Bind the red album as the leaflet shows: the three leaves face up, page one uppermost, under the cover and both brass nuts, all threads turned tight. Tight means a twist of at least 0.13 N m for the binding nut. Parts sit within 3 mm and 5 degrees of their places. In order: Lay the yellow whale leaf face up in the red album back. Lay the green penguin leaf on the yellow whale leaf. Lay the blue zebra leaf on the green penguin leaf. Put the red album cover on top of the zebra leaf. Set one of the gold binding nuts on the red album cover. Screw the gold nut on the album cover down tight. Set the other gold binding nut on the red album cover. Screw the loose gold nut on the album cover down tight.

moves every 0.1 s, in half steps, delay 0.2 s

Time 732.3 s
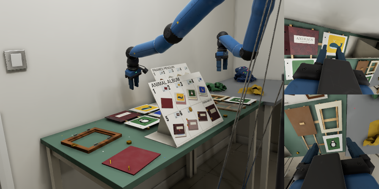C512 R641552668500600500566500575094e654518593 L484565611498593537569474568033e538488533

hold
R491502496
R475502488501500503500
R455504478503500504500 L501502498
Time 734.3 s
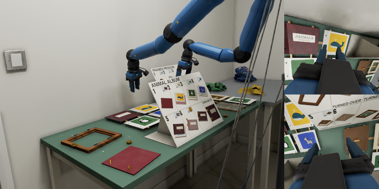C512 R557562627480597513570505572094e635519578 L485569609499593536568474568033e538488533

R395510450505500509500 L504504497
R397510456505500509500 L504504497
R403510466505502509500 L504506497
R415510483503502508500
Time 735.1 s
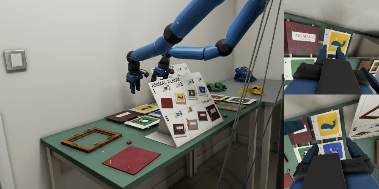C512 R517568615471594518570508571094e610507579 L486571608500593536568474568033e538488533

R460510545
R464508540501500503500 L501500498
R471506532
R480504522
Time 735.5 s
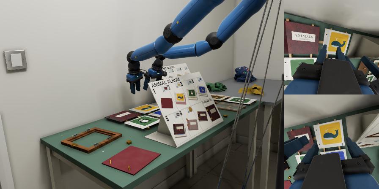C512 R508571624469593519570508571094e598496585 L486571608500593536568474568033e538488533

R488500514
R496498507502502501500
hold
R503500499500500500500
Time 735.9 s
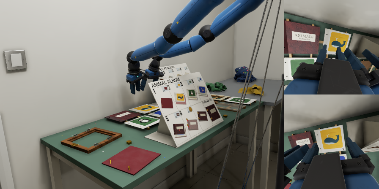C512 R504571627469593520571508570094e593489588 L486572608500593536568474568033e538488533

R500500500
hold
hold
hold
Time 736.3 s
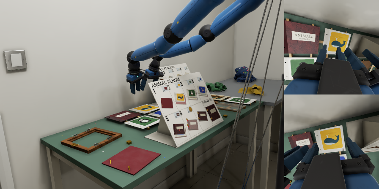C512 R505571627469593520571508570094e592489588 L486571608500593536568474568033e538488533

R500506500e502510501 L501508498e500508500
R500520500e502524501 L501522498e500522500
R500536500e500536500 L500536500e500536500
R500546500e497538501 L499546502e496538503
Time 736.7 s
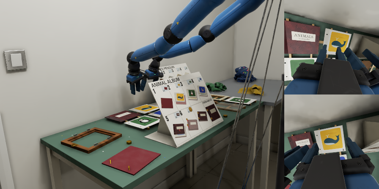C512 R505575627469593520571509570094e592491588 L486575608500593536568474568033e538490533

R500554500e491530505 L500554500e491526509
R500548500e494530504 L500548500e495528506
R500538500e499538502 L500538500e500538500
R500534500e502542501 L502534501e501542498
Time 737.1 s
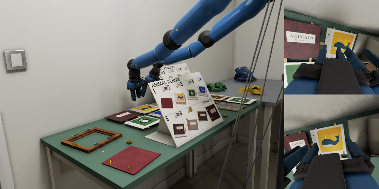C512 R505586627469593520571508570094e591498589 L486586608500593536568474568033e537497534

R501536498e500542500 L503536499e500542500
R500538500e500540500 L501538498e500540500
R500540500e500540500 L500540500e500540500
R500536500e503546499 L499536502e501544498
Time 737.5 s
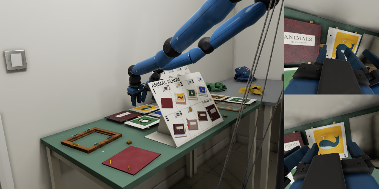C512 R505594627469593520571508570094e591507589 L486595608500593536568474568033e537507534

R500526500e511556496 L500526500e509556491
R500512500e508534497 L501512498e506538492
hold
hold
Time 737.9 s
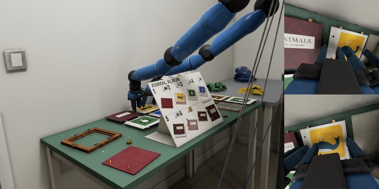C512 R504599627469593520571509570094e593517588 L486599608500593536568474568033e538517533

hold
hold
hold
R502500501 L501500503500502500500
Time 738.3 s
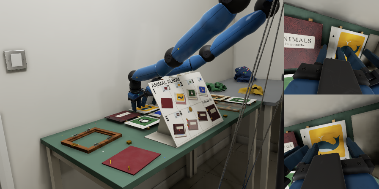C512 R505599627469593520571509570094e593517588 L486599608500593536568474568033e538516533

R505500503
R507500504
R507498504 L503500499
R507500504 L504500500
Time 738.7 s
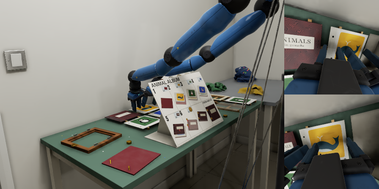C512 R505599628469593520571508570094e594518588 L486599608500593536569474568033e538515534

R509508500 L505506498
R508512497 L507512495
R504512493 L508514493
R501510489 L507512495
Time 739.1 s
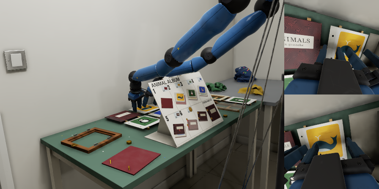C512 R507601628469593520571509570094e595520588 L487601608500593536569474568033e539517533

R495506488
R492502489
R491498491 L502500501
R491498491
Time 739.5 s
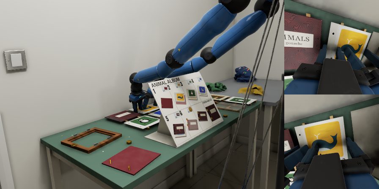C512 R506602626469593520571508570094e594519587 L488602607500594535569475568034e539518532

hold
R495498493
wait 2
R494494495 L506496505
R494484495e500486500 L506486505e502486501
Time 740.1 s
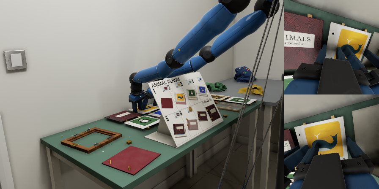C512 R506602626470593521571507570094e593518587 L487602607499594535569475568035e539518532

R496468494e500470500 L506470505e499468502
R496454494e504464497 L506454505e503462499
R496444494e509470495 L507446504e507470495
R496450494e505468498 L507452504e504468496
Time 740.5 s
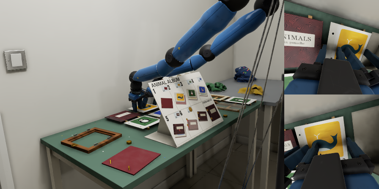C512 R506596626470593521571507570094e593513587 L487596607499594535569475568035e540513532

R496458494e501462498 L506458505e502462501
R494462495e500460500 L505462507e499460502
R494462495e500462500 L504462506e500462500
R494462495e500462500 L506462505e500462500
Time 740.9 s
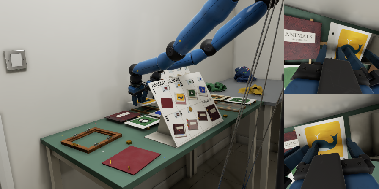C512 R506587626470593521571507570094e594505587 L488588607499594535569475568035e540505532

R496460496e500460500 L506462505e500460500
R496458494e500460500 L506460505e502460501
R496460494e498458499 L506460505e499458502
R494472495e492448503 L506472505e494448508
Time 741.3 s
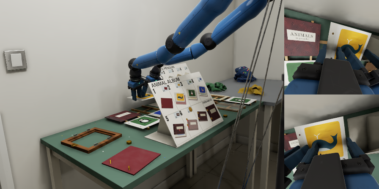C512 R506578626470593521571507570094e594497587 L487578607499594535569475568035e540497532

R494486495e492464503 L504486506e495466506
Re497490501 Le499490502
L506500505
hold
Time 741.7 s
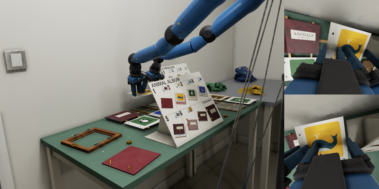C512 R506575625470593521571507570094e593490587 L487575607499594535569475568035e539490533

hold
hold
B500504506
B501512519
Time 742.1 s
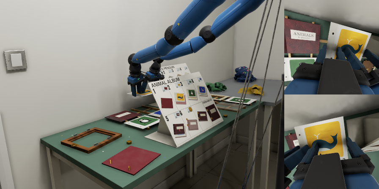C512 R506575626470593521571507570094e593490587 L487575607499594535569475568035e539490532

B501522533
R487496486499500502500 B501530545
L496500495 B501536556
B501541564
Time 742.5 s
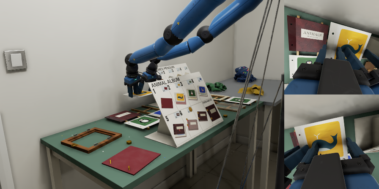C512 R494575612468593518566508575094e580490576 L477575592496594534564476573035e532490517

R495496489 B500545569
B500546571
B500544570
B500541566
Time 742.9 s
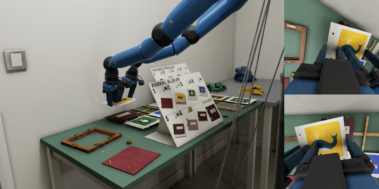C512 R463575565466593511549508587094e555490547 L450575542490594533548475584035e520490479

B501537559
B501531549
B501523537
B501515524
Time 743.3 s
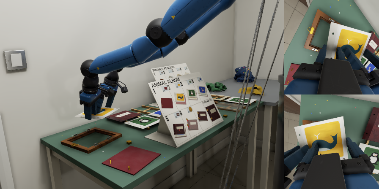C512 R444575516464593505532507594094e538490519 L436575491484594531531475592035e516490445

hold
hold
hold
hold
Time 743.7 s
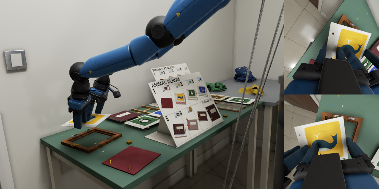C512 R440575500464593503526507596094e535490512 L434575475482594530525475593035e516490438

hold
hold
hold
hold
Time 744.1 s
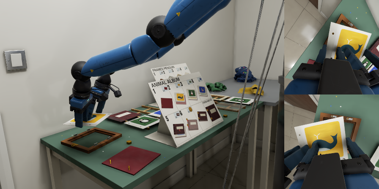C512 R441575502464593503526508596094e535490512 L434575476482594530525475594035e516490438

hold
hold
hold
hold
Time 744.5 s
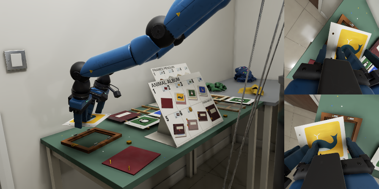C512 R441575501463593503526508596094e535490512 L434575476482594530525475594035e516490438

hold
R506500487498500501500 L508502502503502501500
R514504481498502501500 L517506496503504501500
R528514474498506501500 L528514488502506499500
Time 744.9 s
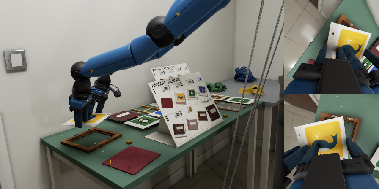C512 R441575501463593503527508596094e536491512 L434575476482594530526475593035e517491437

R541518464497508502500 L538520482502508499500
R556526454497508502500 L551528471503510501500
R565530445498510501500 L558532464504512499500
R571532444497512499500 L563534461503514498500
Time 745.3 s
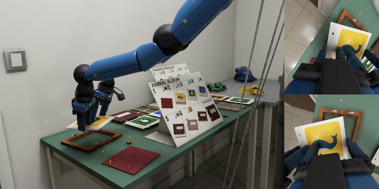C512 R448579497463593505532508595094e546501510 L440579471483594530530476592035e526501433

R572530443496514501500 L566532461502514499500
R575528446498514501500 L569530464502514499500
R576524448498512501500 L572526464502514499500
R578520448497512502500 L573522466503514498500
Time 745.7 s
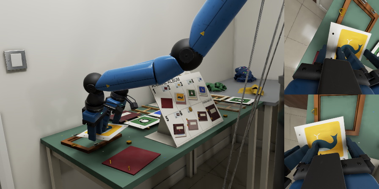C512 R466586484464593509542507590094e559510506 L455587460487594532540476588035e539512427

R580520447497512502500 L573522466504514499500
R578520448498512501500 L573522466503514501500
R575518450497512499500 L572522467502514499500
R564516455497510499500 L563518473502512496500
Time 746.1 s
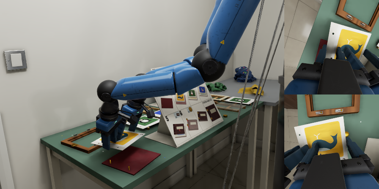C512 R484591475465593512551508586094e572516505 L471591452490594534549475583035e554519422

R550512462498508501500 L551516479502510496500
R533508473498506501500 L534512487502508499500
R519504482 L526508495
R507500488 L514502500
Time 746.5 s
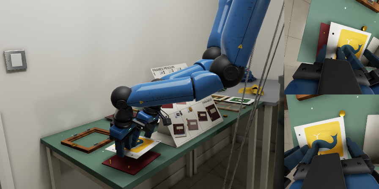C512 R495594468466593515557508582094e578518504 L480595446493594534555475580034e563522420

hold
L505500504
R496498493498500501500
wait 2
R489500491 L498504501
